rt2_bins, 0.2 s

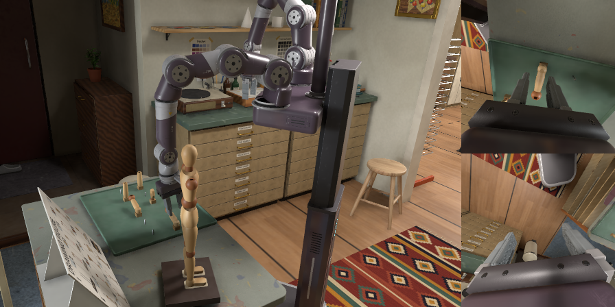R 306 -277 359, 0 0 -100, 0 100 0, 94. L 320 392 83, -8 -12 -99, 54 83 -14, 36. Base. Camera -294 1412 799, 35 -86 -39, -92 -39 4

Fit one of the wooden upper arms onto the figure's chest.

0 128 128 128 128 128 128 0 128 128 125 129 129 128 157 128 128 128
